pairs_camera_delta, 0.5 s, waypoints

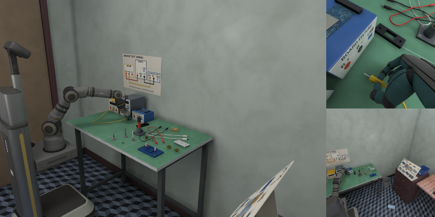R -272 81 1797, -6 64 76, 63 62 -47, 0, tips 15 29 90, 16 46 91, 6 38 53. Base. Camera 649, 2 -95 -30

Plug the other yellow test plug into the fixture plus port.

position x=+2 y=+1 z=+4 rotation rx=+0.8 ry=-0.5 rz=+0.0 grip=-1 thumb thumb_x=+0 thumb_y=+5 thumb_z=-2 index index_x=+0 index_y=-6 index_z=-3 middle middle_x=+0 middle_y=+0 middle_z=-1 | base forward=+0 left=+0 turn_left=+0.0
